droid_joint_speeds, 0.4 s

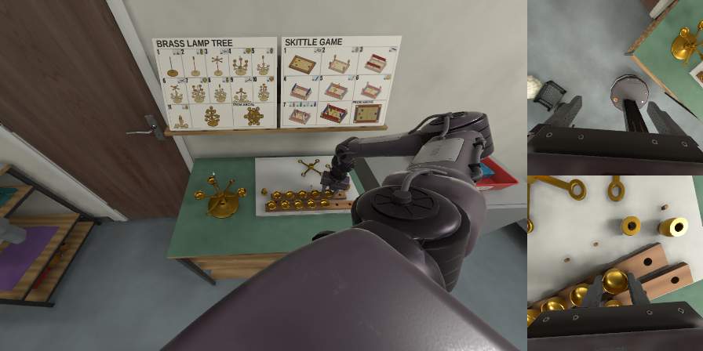R joints 61 88 -105 80 -45 6 143, 294 -595 46, 0 0 -100, -85 -52 0, 40. L joints 162 38 -136 111 -81 50 144, 416 231 503, 0 0 -100, 0 -100 0, 110. Torso joints 846. Base. Head -39 50. Camera 115 -51 752, 50 -40 -77, -62 -78 0

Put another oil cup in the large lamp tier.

[0.06, 0.10, 0.08, 0.11, -0.14, -0.04, -0.02, 1.00, 0.00, 0.00, 0.00, 0.00, 0.00, 0.00, 0.00, 0.00, 0.000, 0.000, 0.000, 0.000, 0.00, 0.00]
